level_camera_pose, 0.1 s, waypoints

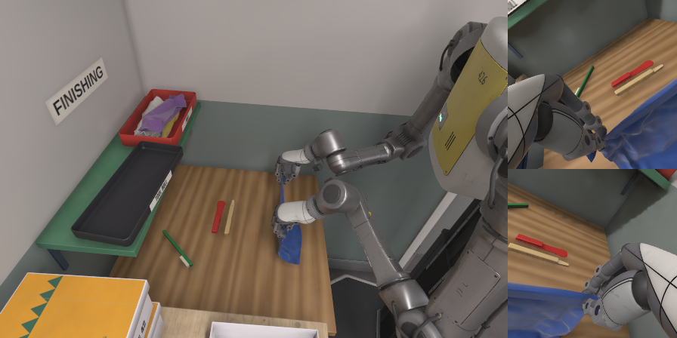R 142 729 761, -8 100 -3, -89 -6 44, 0, tips 19 49 131, 26 61 136, 7 59 135, -11 55 132. L 123 728 549, -6 99 8, 99 6 -10, 0, tips 17 -42 135, 26 -55 136, 7 -54 135, -12 -51 132. Base. Camera 885, 3 66 75, 100 -4 0
R535682440492600497411494544000t500500500i500500500m500500500r500500500 L531682387494599508599506490000t500500500i500500500m500500500r500500500 B500500500

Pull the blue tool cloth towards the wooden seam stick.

R533685441491600498411493546000t501517491i496484493m500492496 L528685387495599510599507485000t504468486i494519491m499509495 B501500500
